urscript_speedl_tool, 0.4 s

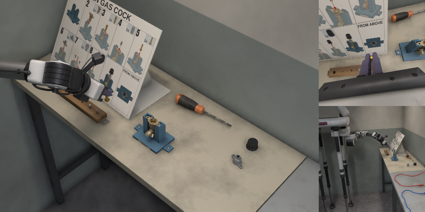R -166 910 1012, 44 73 53, 77 0 -63, 6. Base. Camera 1025, 0 69 72, 100 1 0

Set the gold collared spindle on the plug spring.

speedl(in_tool([0.078, 0.238, -0.033, -0.17, -0.01, 0.19]), a=5)
rq_move(246)
set_base([0.000, 0.000, 0.000])
